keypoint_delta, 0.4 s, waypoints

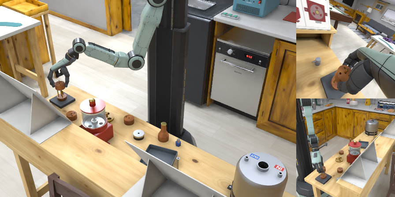R -520 1115 1734, -2 98 -21, -100 0 10, 50, tips 20 21 149, 31 90 150, 8 90 150, -13 52 68. Base. Camera 1237, 0 58 82, 100 1 0

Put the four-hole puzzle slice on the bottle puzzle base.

R501541500485501501514501498t501521496i499489498m500490498r500500500 B500500500
